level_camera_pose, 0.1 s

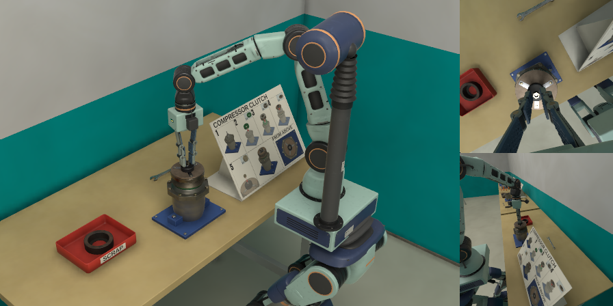R -130 1027 1651, 0 100 0, 84 0 55, 20. Base. Camera 1259, 0 52 85, 100 -1 0
R468757663500600500584500555020 B500500500

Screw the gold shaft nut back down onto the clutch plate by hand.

R468757663500600499551501586020
